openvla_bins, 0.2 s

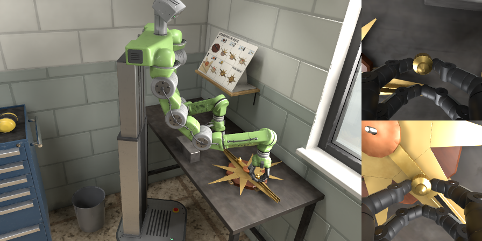R 399 300 1548, -5 87 48, 98 14 -16, 18, tips 18 -17 146, 18 17 146, -18 5 141, -18 -5 141. L 202 125 1744, -5 88 48, -50 -44 75, 18, tips 18 18 146, 18 -16 146, -18 -5 142, -18 6 142. Base. Camera 1864, 5 -88 -48

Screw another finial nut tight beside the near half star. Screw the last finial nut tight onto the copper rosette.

122 127 130 124 199 167 7 128 128 128 128 128 128 128 128 128 128 128 128 128 128 128 128 128 128 6 128 128 128 128 128 128 128 128 128 128 128 128 128 128 128
